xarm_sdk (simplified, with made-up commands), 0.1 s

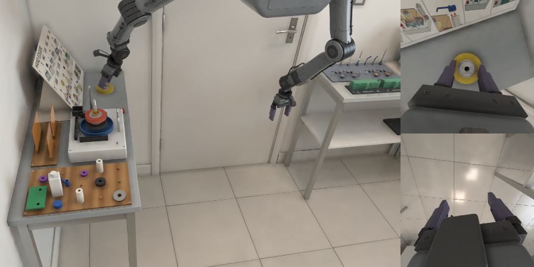R 170 -270 670, 0 0 -100, 11 -99 0, 94. L 446 588 843, 28 34 -90, 77 -64 0, 52. Base. Camera -1148 839 1777, 71 -35 -61, -38 -92 8
right.set_servo_cartesian([169.9, -270.5, 669.5, 179.9, -0.1, 6.6])
right.set_gripper_position(850)
left.set_servo_cartesian([445.6, 587.7, 842.5, -179.9, -25.8, 50.2])
left.set_gripper_position(466)
base.move(0.0, 0.0, 0.0)

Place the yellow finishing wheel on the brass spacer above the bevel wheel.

right.set_servo_cartesian([170.2, -270.2, 669.6, 179.9, -0.1, 6.6])
left.set_servo_cartesian([446.2, 587.0, 832.5, -180.0, -25.9, 49.8])
base.move(-0.1, -0.2, 0.0)
